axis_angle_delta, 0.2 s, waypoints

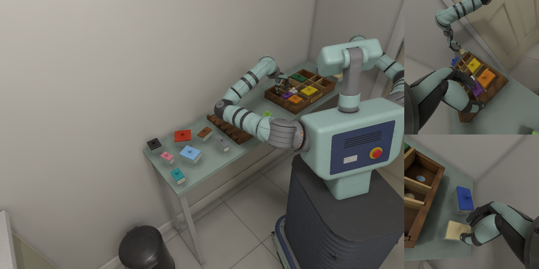R 648 -362 84, -12 1 -99, 98 -12 -12, 26, tips 13 20 104, 20 59 105, 6 58 106. L 505 56 143, 0 1 -100, -36 93 0, 35, tips 13 -15 104, 20 -63 105, 6 -63 105. Base. Camera -584 588 978, 73 -6 -68, -20 -97 -13

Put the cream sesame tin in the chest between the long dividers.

right position: 0.0 0.0 -0.9; gripper: 0.9; thumb: 0.0 0.8 0.0; index: 0.0 -0.9 0.0; middle: 0.0 -0.8 0.0
left position: 0.0 0.0 0.0; gripper: 3.6; thumb: 0.0 0.0 0.0; index: 0.0 0.0 0.0
base: 0.0 0.0 0.0
